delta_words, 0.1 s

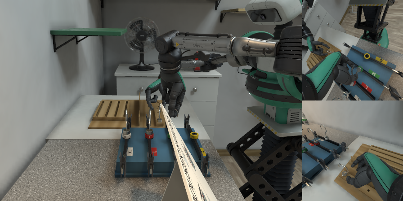R 33 344 1010, 15 82 -55, -96 0 -26, 20, tips 15 22 124, 15 71 126, 7 43 74, -10 40 66, -22 39 59. L 75 272 741, -15 94 -31, -40 -35 -85, 10, tips 15 -29 125, 15 -64 125, 6 -43 74, -10 -40 66, -22 -39 59. Base. Camera 421, 1 30 95, 100 -2 0

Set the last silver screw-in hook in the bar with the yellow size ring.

R right 0 open 1t500500500i500500500m500500500r500500500l500500499 L left 1 up 10 ccw 25 open 1t499501499i500498500m500500500r500500500l500500500 B500500500
